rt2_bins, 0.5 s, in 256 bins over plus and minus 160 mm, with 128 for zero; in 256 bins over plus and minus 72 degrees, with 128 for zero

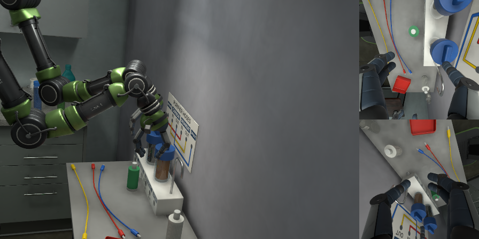R 607 -150 301, 0 0 -100, -98 19 0, 35, tips 0 -27 145, 12 25 146, -12 25 146. L 599 55 288, 0 0 -100, 99 14 0, 97, tips 0 58 146, 12 -57 147, -12 -57 147. Base. Camera 540 -1306 881, 12 92 -36, 99 -7 13

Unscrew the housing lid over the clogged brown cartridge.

0 128 128 128 128 128 128 184 128 128 128 128 128 128 128 128 128 149 132 124 128 128 128 57 128 128 128 128 128 128 128 128 128 128 128 128
